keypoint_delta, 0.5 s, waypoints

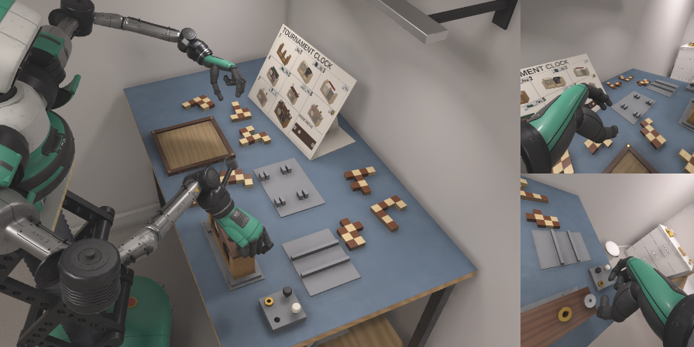R -27 940 704, 1 100 0, 89 -1 -45, 19, tips 17 23 106, 17 71 108, 6 43 74, -10 40 66, -21 39 60. L -99 889 1264, 19 78 -60, -97 26 2, 41, tips 14 -19 125, 24 -75 126, 6 -74 125, -10 -40 66, -21 -39 59. Base. Camera 1096, 0 70 71, 100 0 0

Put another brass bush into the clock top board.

R532516448504500512494500484t500500500i500500500m500500500r500500500l500500500 L500500500496501501505499500t500500500i500500500m500500500r500500500l500500500 B500500500
